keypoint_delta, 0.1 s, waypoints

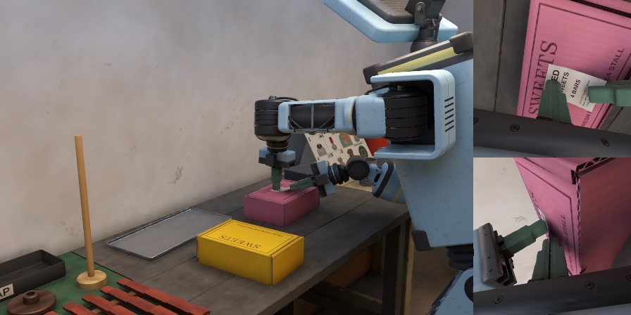R 176 482 1555, -93 33 14, 30 93 -23, 0. L 120 485 1580, -2 100 2, 80 3 -60, 0. Base. Camera 572, 0 24 97, 100 2 0

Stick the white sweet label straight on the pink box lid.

R500501499496486505504510499 L501506500498499500498499500 B499500500
